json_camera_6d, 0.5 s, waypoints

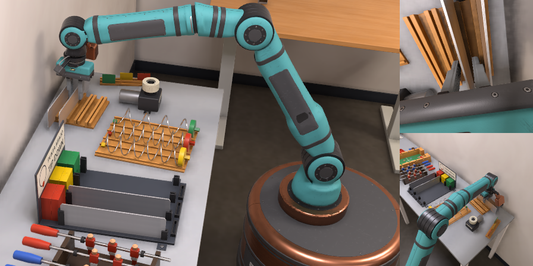R -405 -126 2114, -9 81 57, -98 -19 12, 23. Base. Camera 2013, 9 -81 -58
{"arm": {"position": [-0.405, -0.126, 2.114], "rotation": [-0.203, 0.550, -0.810, -0.975, -0.190, 0.115], "gripper": 0.023}, "base": [0.000, 0.000, 0.000]}

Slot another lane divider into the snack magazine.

{"arm": {"position": [-0.406, -0.118, 2.120], "rotation": [-0.203, 0.550, -0.810, -0.975, -0.191, 0.115], "gripper": 0.000}, "base": [0.000, 0.000, 0.000]}
